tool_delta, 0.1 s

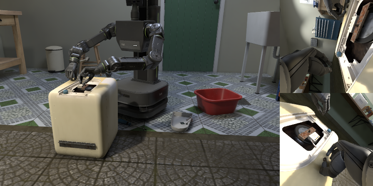R -421 375 1372, -1 100 -5, -15 -5 -99, 11, tips 14 23 90, 15 56 91, 5 36 62, -8 34 55, -18 33 50. L -312 328 1171, -44 68 -59, 89 40 -20, 2, tips 12 -32 105, 20 -47 105, 5 -47 105, -8 -34 55, -18 -33 50. Base. Camera 779, 0 31 95, 100 0 0

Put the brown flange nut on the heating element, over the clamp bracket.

R502499501500500500501t500500500i500500500m500500500r500500500l500500500 L500500500500500500501t500500500m500500500r500500500l500500500 B500500500
